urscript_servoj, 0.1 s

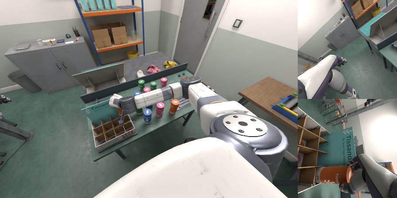R joints 61 38 -88 112 9 -64 35, 573 -92 201, 49 -32 -81, 68 72 13, 35, tips 16 12 124, 15 79 125, 6 45 62, -10 42 56, -22 41 51. L joints 85 51 -78 68 -107 61 -162, 713 396 350, 0 0 -100, -100 0 0, 96, tips 15 12 123, 21 -106 124, 4 -106 125, -13 -107 122, -28 -104 102. Torso joints 829. Base. Camera 116 -41 737, 55 -35 -76, -53 -85 0
servoj([1.0660, 0.6589, -1.5326, 1.9579, 0.1498, -1.1231, 0.6074]) # right
rq_move(161) # right
set_thumb([0.016, 0.012, 0.124]) # right
set_index([0.015, 0.079, 0.125]) # right
set_middle([0.006, 0.045, 0.062]) # right
set_ring([-0.010, 0.042, 0.056]) # right
set_little([-0.022, 0.041, 0.051]) # right
servoj([1.4771, 0.8973, -1.3556, 1.1861, -1.8686, 1.0611, -2.8253]) # left
rq_move(0) # left
set_thumb([0.015, 0.012, 0.123]) # left
set_index([0.021, -0.106, 0.124]) # left
set_middle([0.004, -0.106, 0.125]) # left
set_ring([-0.013, -0.107, 0.122]) # left
set_little([-0.028, -0.104, 0.102]) # left
set_torso([0.829])
set_base([0.000, 0.000, 0.0000])

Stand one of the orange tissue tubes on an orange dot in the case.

servoj([1.0036, 0.6432, -1.5529, 1.8999, 0.0658, -1.0758, 0.6433]) # right
rq_move(201) # right
set_thumb([0.016, 0.023, 0.123]) # right
set_index([0.016, 0.068, 0.124]) # right
set_little([-0.021, 0.041, 0.051]) # right
